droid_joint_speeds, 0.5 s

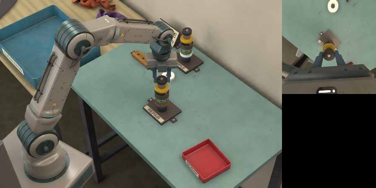R joints 24 24 2 95 -1 60 124, 537 -194 183, 0 0 -100, 58 -82 0, 39. Torso joints 516. Camera -535 -871 1455, 55 40 -73, 55 -83 -4

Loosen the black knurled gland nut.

[0.33, 0.02, 0.43, 0.00, -0.20, 0.01, -1.89, 1.00, 0.001]
